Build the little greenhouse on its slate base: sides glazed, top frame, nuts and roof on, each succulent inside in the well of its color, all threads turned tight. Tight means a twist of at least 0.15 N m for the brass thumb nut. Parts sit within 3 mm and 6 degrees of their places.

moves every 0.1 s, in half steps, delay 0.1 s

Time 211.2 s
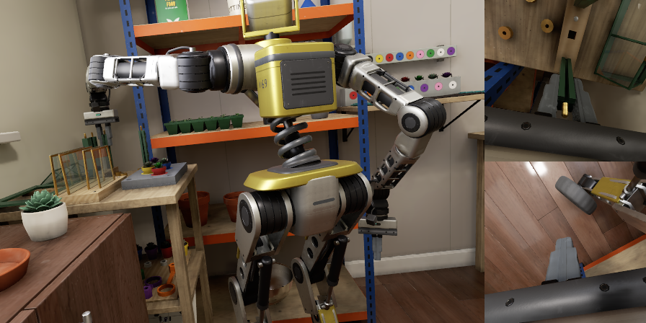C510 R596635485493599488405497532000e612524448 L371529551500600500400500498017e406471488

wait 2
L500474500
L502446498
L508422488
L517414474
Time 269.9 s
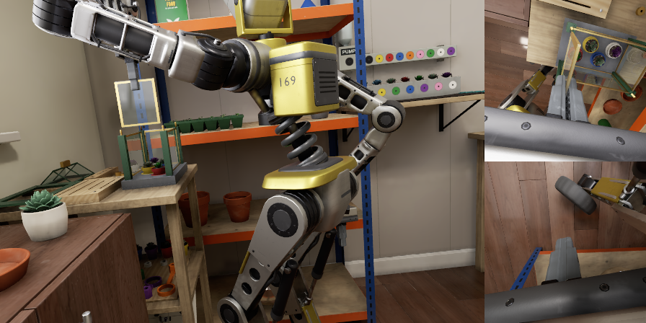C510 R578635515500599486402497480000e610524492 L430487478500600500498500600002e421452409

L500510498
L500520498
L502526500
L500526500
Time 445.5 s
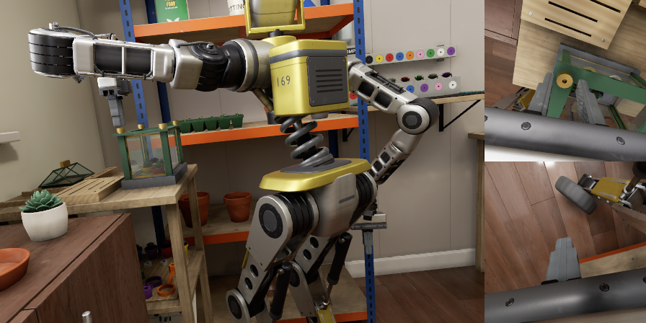C510 R593635497496599486400497506000e619524466 L414509478500600500489500599032e416471407

L500480498
L500494500
hold
hold
B500500499
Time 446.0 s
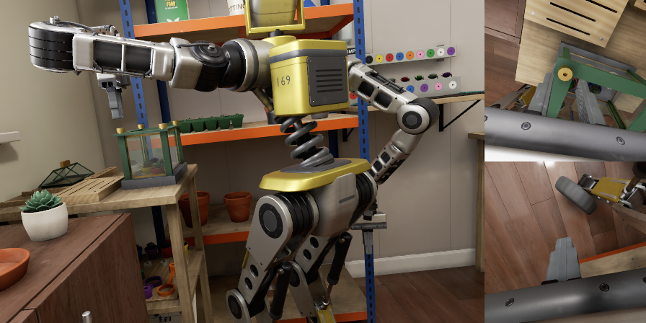C510 R593635497496599486400497506000e619524466 L414505478500600500488500599032e416469408

B500500490
B500500473
L500500502 B500500455
B500500444
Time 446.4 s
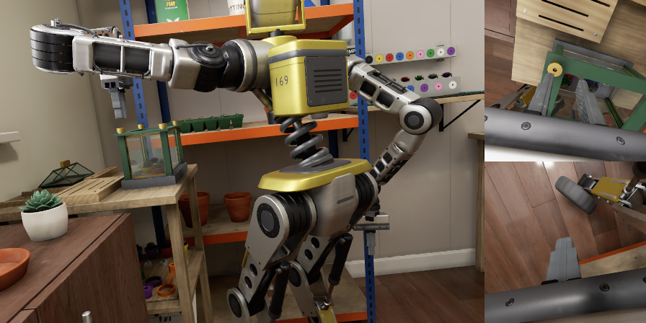C510 R594635495495599487400497509000e619524463 L415505482500600500492500600032e415469412

L500500502500502500500 B500500440
B500500443
B500500454
B500500471
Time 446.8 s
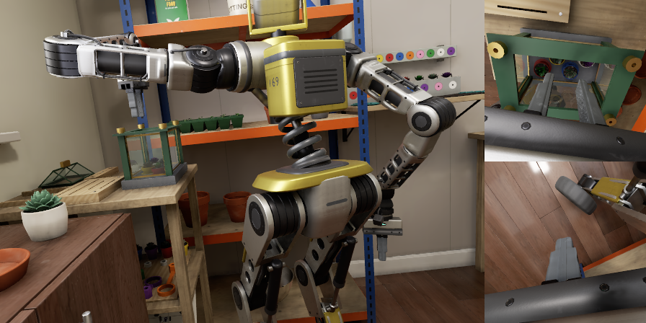C510 R599635484493599488404497526000e618524448 L420505503500600500510500599032e408468434

L500500498 B502500487
B511500486
B525499471
B537499454
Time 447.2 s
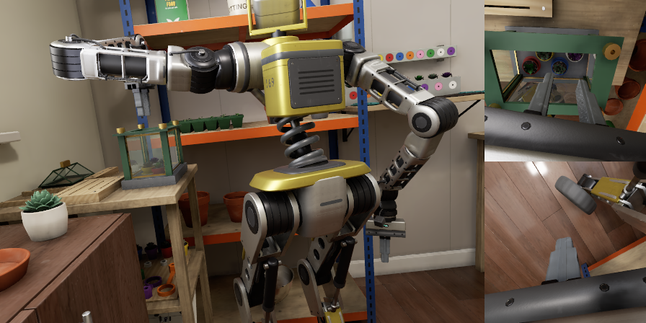C510 R600635481492599488406497533000e616524444 L423505511500600500517500599032e405469444

L499502506 B542498449
B537499455
B524499470
B509500488
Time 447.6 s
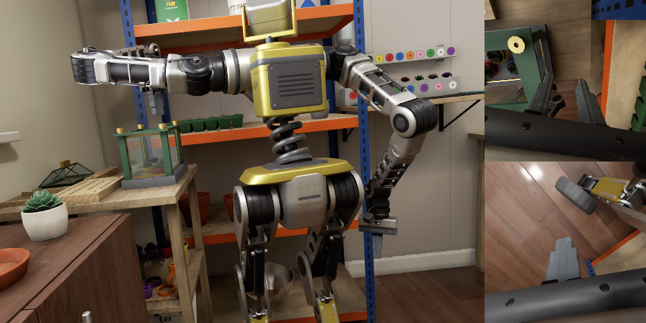C510 R597635488491599489411497546000e608524449 L426505543500600500530500595032e399468478

L498498492502498500500
hold
L500500500
hold
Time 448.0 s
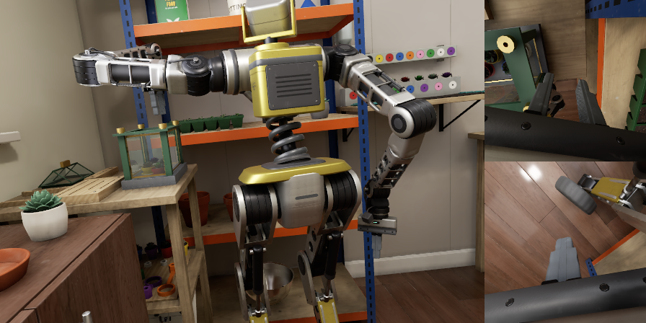C510 R596635488491599489412497547000e607524449 L426505547500600500531500595032e399469483

hold
hold
L483496497500490500500
L466492494500478500500
L452488493500470500500
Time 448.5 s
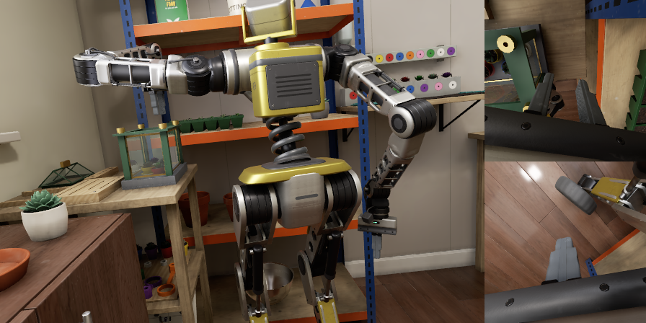C510 R597635488491599489412497547000e607524449 L426505547500600500531500595032e399469482

L446486492500466500500
L441486491500464500500
L441486489500464500500
L441490491500464500500
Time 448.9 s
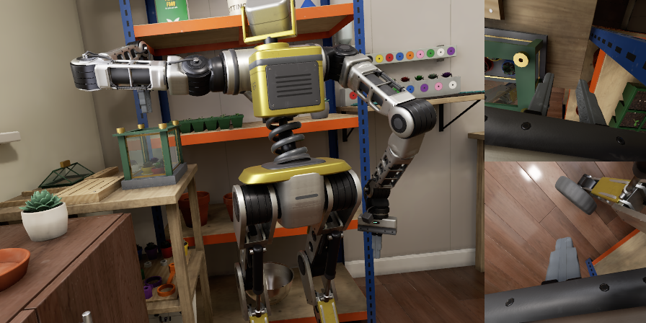C510 R596635488491599489412497547000e607524449 L414502545501600501504499600032e398473479

L441494491500464500500
L441496491498464502500
L441498491498462502500
L441500491500462500500
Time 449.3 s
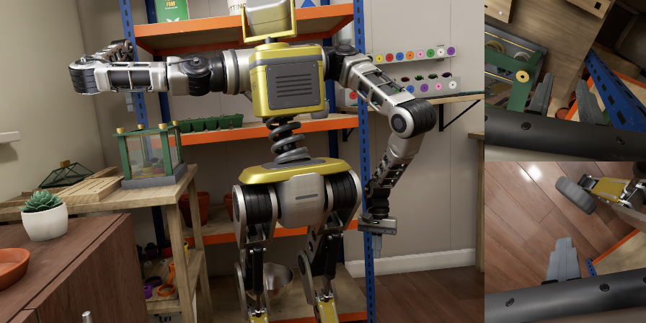C510 R596635488491599489412497547000e607524449 L401500543500600500477500597032e398475477

L441500491500464500500
L441500491500464502500
L441500491500464502500
L441500491500464500500
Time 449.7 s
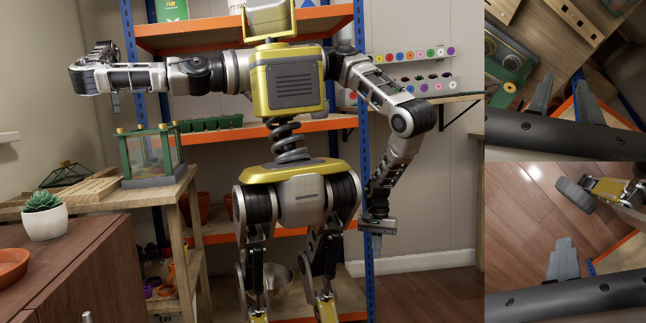C510 R596635488491599489412497547000e607524449 L390500541501600500454500589032e398476476

L441500491500464500500
L442500493500464502500
L442500493500464502500
L443500491500464500500
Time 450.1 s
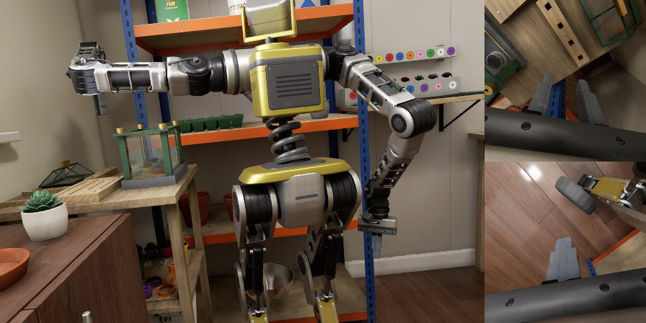C510 R596635488491599489412497547000e607524449 L375500539500600501429500570032e398475477

L443502491500464500500e501482514
L441506491500464502500e502480510
L441516491500464502500e501486514
L441538491498464500500
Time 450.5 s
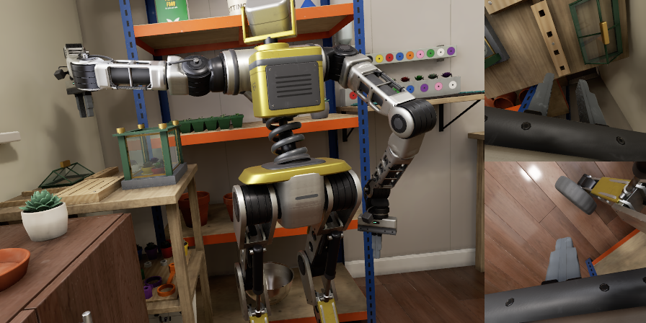C510 R597635488491599489412497547000e607524449 L362501537500600501412500548032e399471480

L441560491498462500500
L441574491500464502500
L441584491500464502500
L442586493500464502500
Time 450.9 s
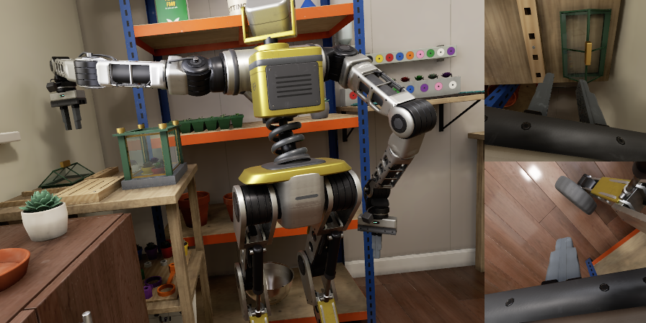C510 R596635488491599489412497547000e607524449 L349513535500600500402500522032e399471484

L448582494500468502500
L466572494502480500500
L483556497502490500500
L494530499
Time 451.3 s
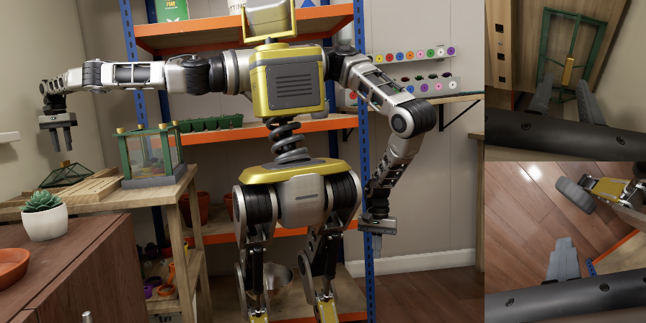C510 R596635488491599489412497547000e607524449 L339530533500600500400500499032e399474493

hold
hold
hold
L500518502
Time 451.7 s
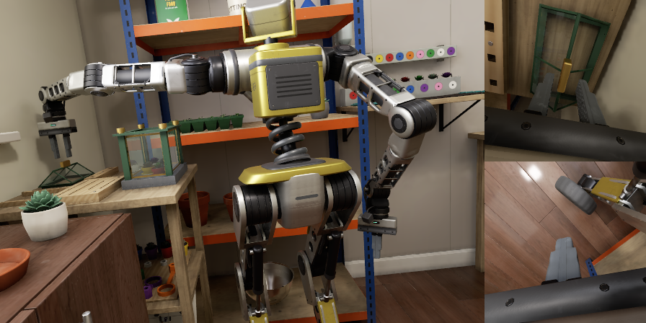C510 R597635488491599489412497547000e607524449 L338534533500600500400500498032e399475494

L501534504
L500538502
L500534500
L500520500
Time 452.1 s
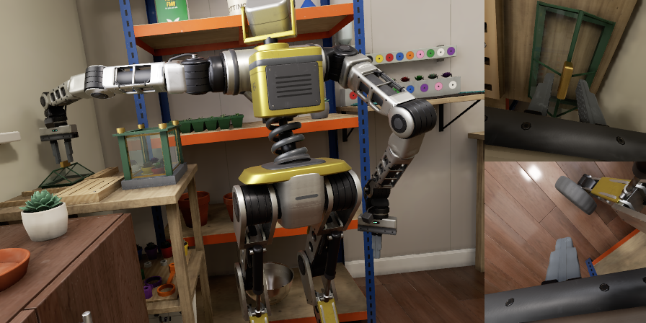C510 R596635488491599489412497547000e607524449 L338540533500600500400500498032e399477495

hold
hold
L500500500500500500468
hold
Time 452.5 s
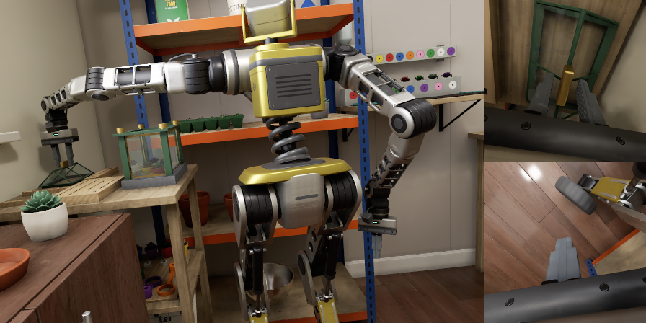C510 R596635488491599489412497547000e607524449 L338542533500600500400500498032e399478495

hold
hold
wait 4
L502500498
hold
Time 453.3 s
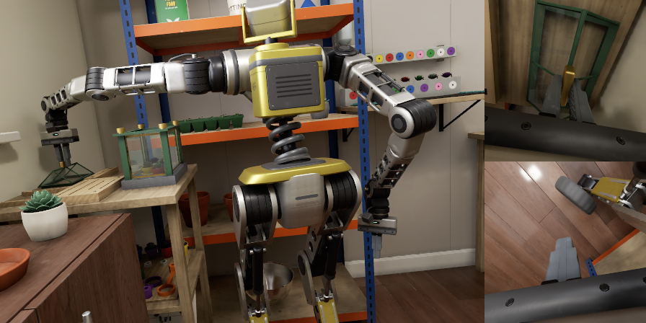C510 R596635488491599489412497547000e607524449 L338542533500600500400500498012e399478495

hold
hold
L502478500
L504454499
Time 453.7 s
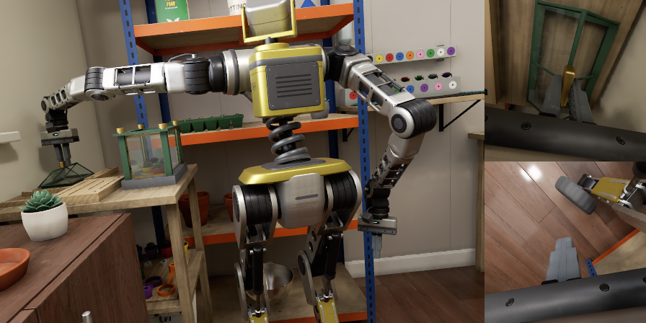C510 R596635488491599489412497547000e607524449 L338542533500600500400500498012e399478494

L517436495
L533430490
L545432481
L553440480
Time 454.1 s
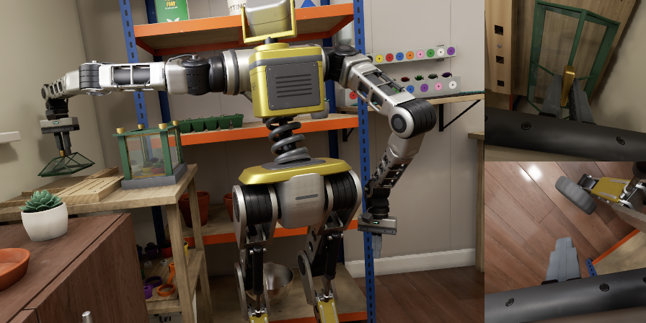C510 R596635488491599489412497547000e607524449 L342530532500600500400500498012e398475486

L548452483
L534466487
L519482494
hold
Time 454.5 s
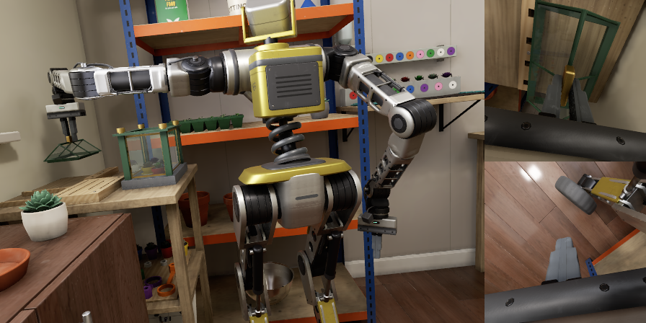C510 R596635488491599489412497547000e607524449 L351521528499600501400499498012e398479474

hold
L500498500
B499500501
B491500510
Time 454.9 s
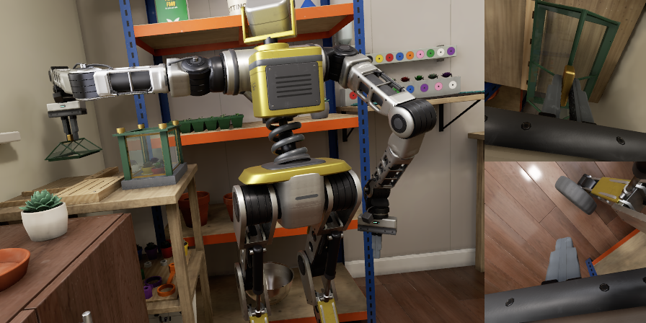C510 R596635488491599489412497547000e607524449 L352519528500600500400500498012e398479474

B476499527
L500498492 B461498545
B451498556
R500500500 L501498496 B448498560
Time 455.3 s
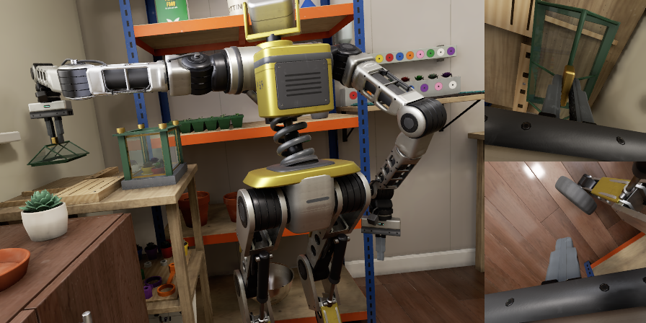C510 R598635483492599488408497539000e611524446 L352520499500600500401500488012e402479455

B451498556
B460498546
L501496504 B475499530
L499498506498500500500 B491499512
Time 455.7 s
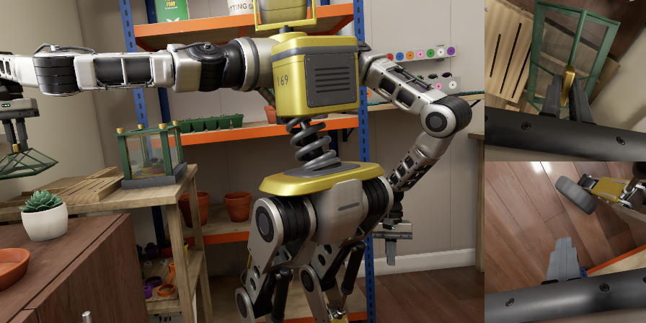C510 R603635475494599488403497524000e621524440 L357519451500600501404500473012e413480414

L498500509
hold
hold
hold
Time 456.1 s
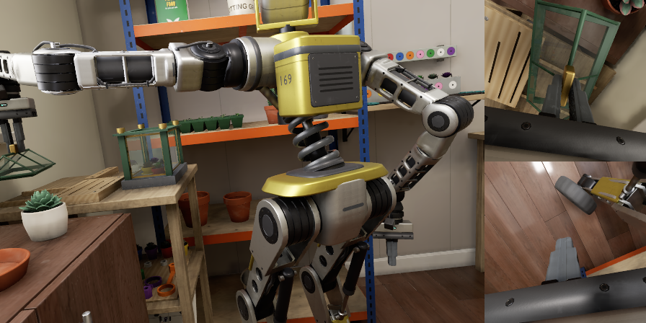C510 R603635475494599487403497523000e623524440 L357519450500600500404500472012e415479410

hold
L500494500
L500472500
L500444500
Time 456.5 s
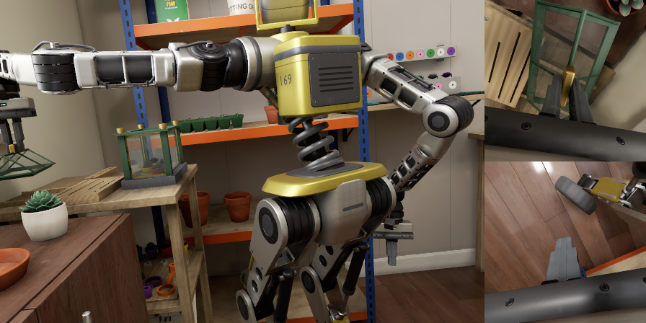C510 R603635475494599487403497523000e623524440 L357519450500600500404500472012e415479410

L503420504
L508408509
L518414519500502500500
L526430532500504500500e498466519
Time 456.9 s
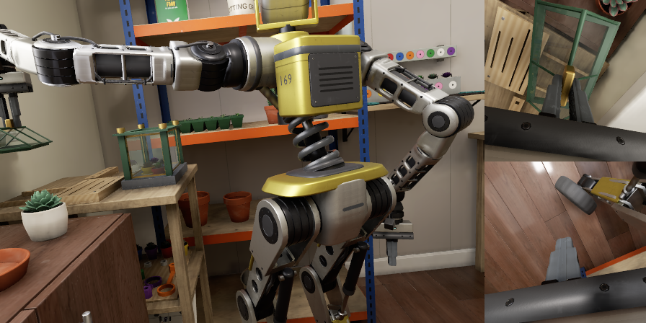C510 R603635475494599487403497523000e623524440 L358502451500600500404500472012e414475413

L537446544500506500500e502462510
L550462558500506500500e502470508
L562480569500506500500e503482506
L568494577500508500500e500488510
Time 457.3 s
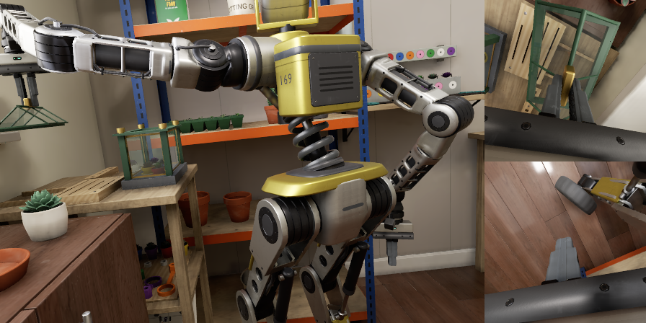C510 R603635475494599487403497523000e623524440 L367491462500600500403500476012e414468416

L570496576500510500500
L573498573500510500500
L578498568502508500500
L582498564502508498500
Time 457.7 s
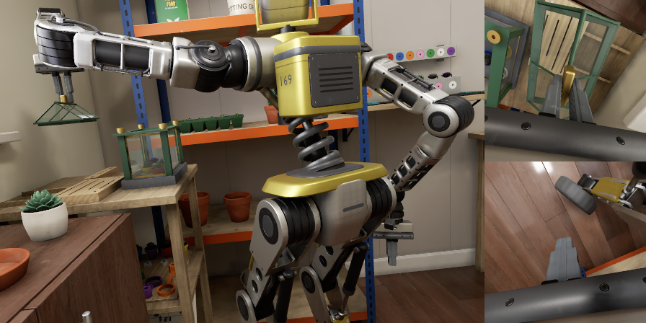C510 R603635475494599487403497523000e623524440 L383491478499600500402499483012e414465419

L583498561500508498500
L586498557500508500500
L591496552502508500500e502476522
L593496547502510500500e504472522
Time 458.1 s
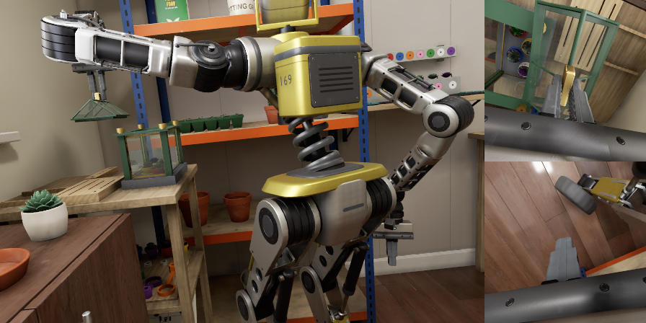C510 R603635475494599487403497523000e623524440 L401491490499600500401499488012e414462423

L594496545500510500500e503472528
L594496543500508500500e506468533
L585504539502506498500
L565522528502506498500
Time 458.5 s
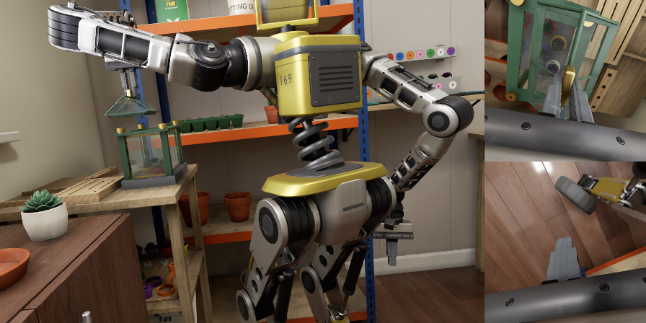C510 R603635475494599487403497523000e623524440 L421490500499600500400499495012e415455430

L540538519
L518542509
L505532503
hold
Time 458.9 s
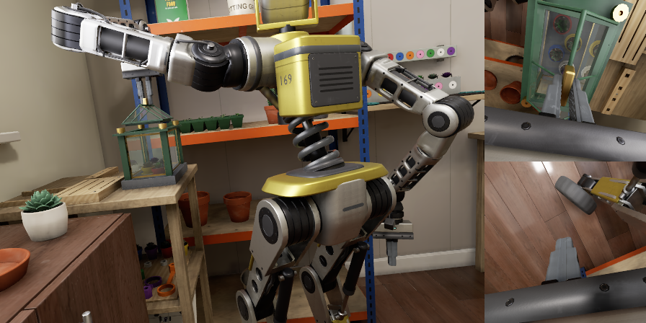C510 R603635475494599487403497523000e623524440 L429498503500600500400500497012e415455433

hold
L500498500
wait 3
L498498502
hold
hold
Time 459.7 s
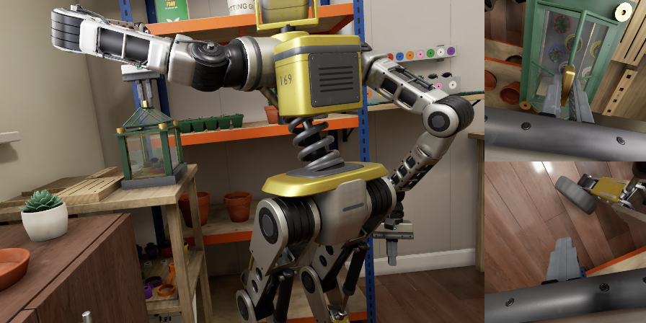C510 R603635475494599487403497523000e623524440 L428499503500600500400500497012e414456433

hold
L502506500500502500500
L502516502
L500520500
L500516500
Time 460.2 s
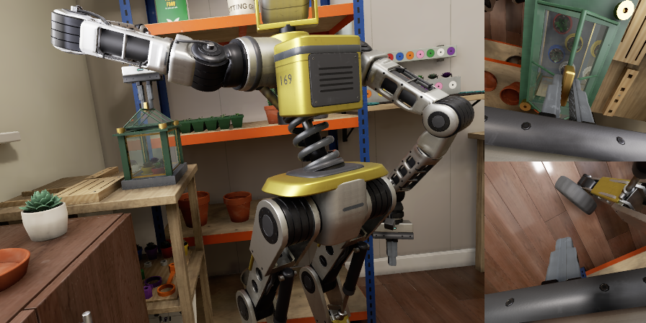C510 R603635475494599487403497523000e623524440 L429501503500600500400500498012e414456433

L500510500
L500508500
hold
hold
L500488500
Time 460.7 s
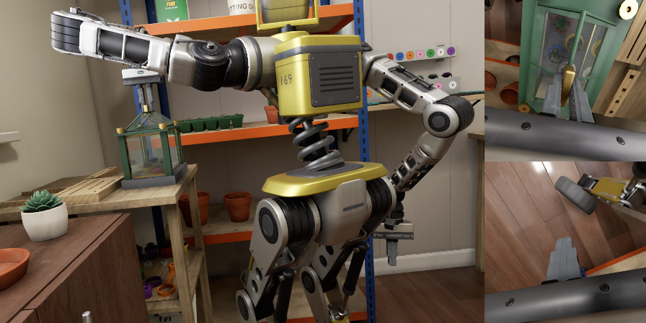C510 R603635475494599487403497523000e623524440 L429502503500600501400500498012e414457433

L500472498
L502472500
L502486500
hold
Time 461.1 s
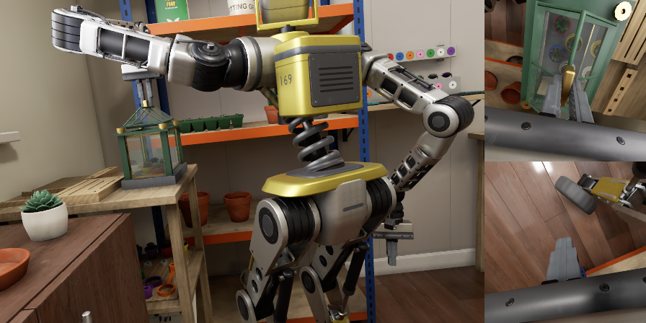C510 R603635475494599487403497523000e623524440 L429498503500600500400500498012e414456433

hold
L500508500498500500500
L500518500494500501500
L498522500
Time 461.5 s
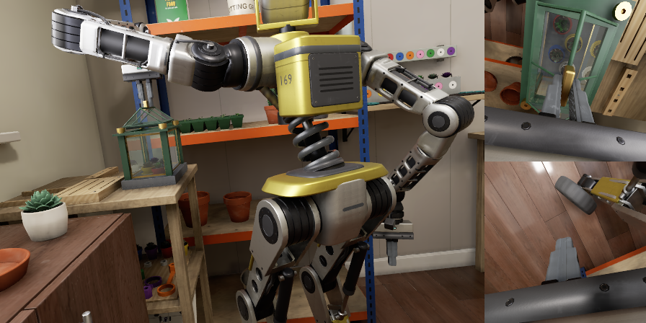C510 R603635475494599487403497523000e623524440 L429500503500600499400500498012e414456434

L500520500e500500500
L502512498
hold
hold
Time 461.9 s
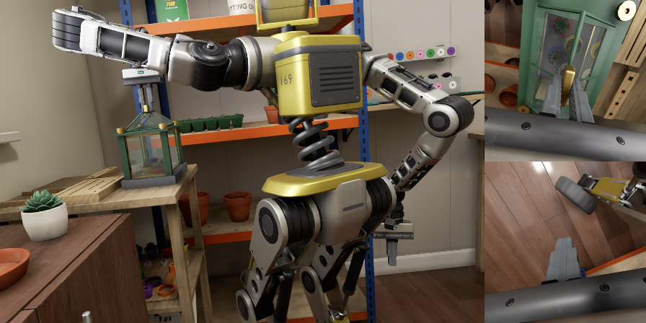C510 R603635475494599487403497523000e623524440 L429502503500600498400500498012e414456434

L500488500
L500470498
L502470500
hold
hold
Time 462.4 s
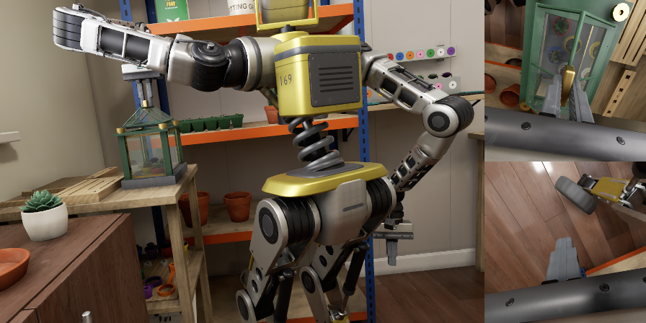C510 R603635475494599487403497523000e623524440 L429499503499600498400499498012e415454435

hold
L500508500498500498500
L500518500494500499500
L500522500
